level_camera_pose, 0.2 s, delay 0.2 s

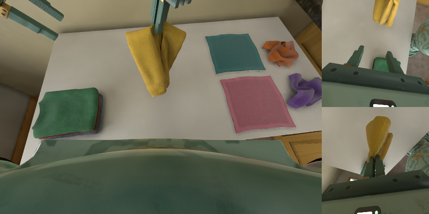R -10 207 299, -20 98 -2, 66 12 -74, 4. L -265 202 299, 54 84 6, 9 1 -100, 60. Base. Head 0 69. Camera 1290, 0 93 36, 100 0 0
R498552325480598498566512426004 L434551325554584506509501400060 B500500500 E500500

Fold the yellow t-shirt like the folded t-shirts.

R499552325480598498546508412000 L442546324564577506510500400060
